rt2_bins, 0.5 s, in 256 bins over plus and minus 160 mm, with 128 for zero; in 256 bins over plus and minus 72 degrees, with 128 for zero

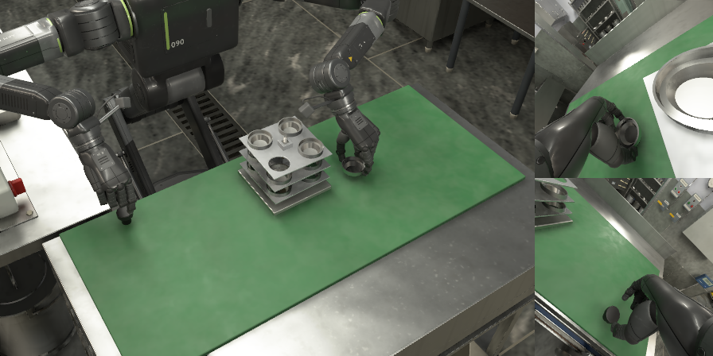R 406 -346 82, 0 0 -100, 99 13 0, 29, tips 15 17 124, 15 77 125, 6 44 75, -10 41 66, -21 39 60. L 548 173 38, 0 0 -100, -97 -25 0, 33, tips 16 -13 124, 15 -79 125, 6 -44 71, -10 -40 63, -21 -39 57. Base. Camera 1326 -574 1079, -58 38 -72, 54 84 1

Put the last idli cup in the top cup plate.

0 128 128 128 128 128 128 180 128 128 128 128 128 128 128 128 128 128 128 128 128 128 128 128 122 184 128 128 128 206 128 127 128 128 129 128 128 128 125 128 128 125 128 128 126 128 128 128
